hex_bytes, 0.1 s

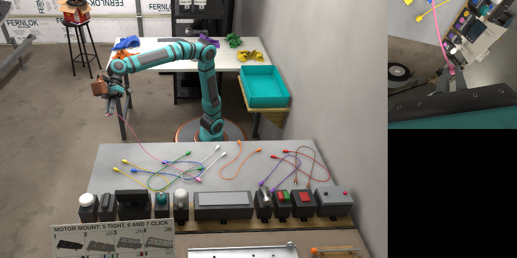R -384 890 1167, -8 56 -83, 79 -48 -39, 13. Camera 1209, 1 65 76, 100 -1 0

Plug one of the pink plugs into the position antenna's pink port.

87B66B8C57FE8387A0FF9
